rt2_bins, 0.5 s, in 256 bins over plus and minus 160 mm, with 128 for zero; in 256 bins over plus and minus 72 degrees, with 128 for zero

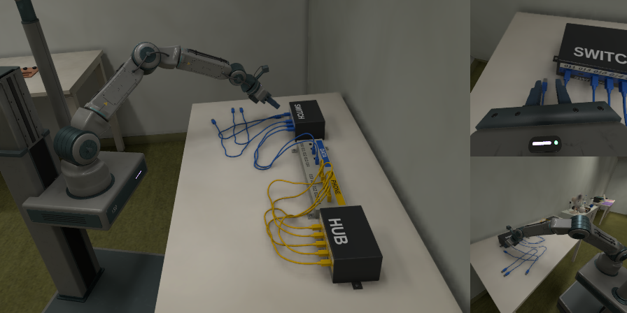R 635 537 77, 60 34 -72, 50 -86 1, 28. Base. Camera 848 -990 816, -22 81 -54, 98 20 -8

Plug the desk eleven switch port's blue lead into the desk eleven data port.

0 132 138 116 132 123 112 191 128 128 128
